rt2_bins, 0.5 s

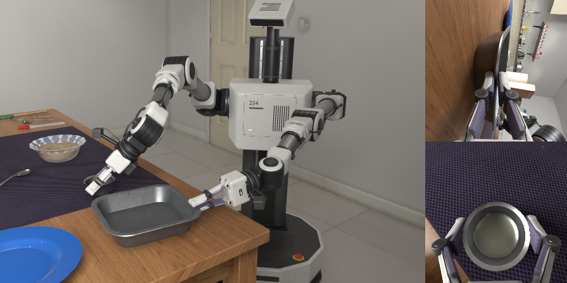R 706 -485 26, 5 -69 -72, -100 -9 1, 82. L 833 -180 44, 56 -81 -20, 12 -16 98, 5. Camera 1688 -40 474, -95 -11 -30, -12 99 1

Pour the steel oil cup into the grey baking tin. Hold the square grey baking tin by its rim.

0 129 129 137 128 128 128 63 128 128 128 128 128 128 254
